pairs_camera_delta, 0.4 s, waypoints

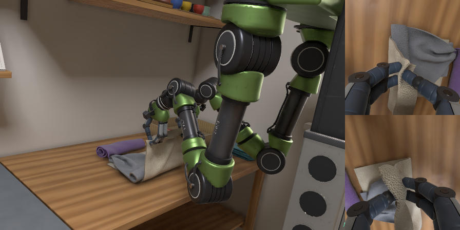R 45 75 1301, -24 92 32, 67 40 -63, 0, tips 0 -7 142, 12 7 144, -12 8 145. L -77 94 1167, -24 92 32, -74 -39 55, 0, tips 0 8 142, 12 -9 145, -12 -10 145. Base. Camera 533, 13 -96 -23

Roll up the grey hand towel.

R: position x=-33 y=-34 z=+22 rotation rx=+1.8 ry=-0.2 rz=+1.8 thumb thumb_x=+0 thumb_y=+18 thumb_z=-10 index index_x=+0 index_y=-14 index_z=-7 middle middle_x=+0 middle_y=-15 middle_z=-7 | L: position x=-32 y=-33 z=+22 rotation rx=+1.7 ry=-0.2 rz=+1.6 grip=-1 thumb thumb_x=+0 thumb_y=-18 thumb_z=-10 index index_x=+0 index_y=+16 index_z=-8 middle middle_x=+0 middle_y=+16 middle_z=-8 | base forward=+0 left=+0 turn_left=+0.0
